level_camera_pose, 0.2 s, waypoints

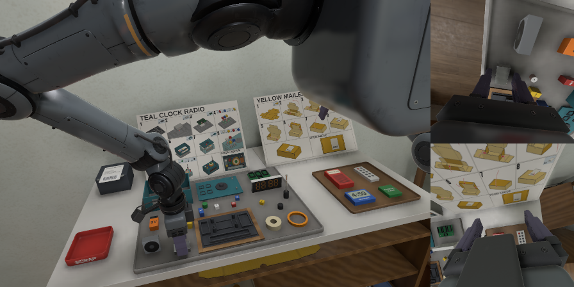R 421 343 909, -8 91 41, 98 0 18, 94. L -145 522 504, 1 100 0, -19 0 98, 44. Base. Camera 557, -4 42 91, 99 10 0
R605586477492591541598500518094 L464631376501600500481500598044 B500500500

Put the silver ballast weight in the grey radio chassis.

L464632376
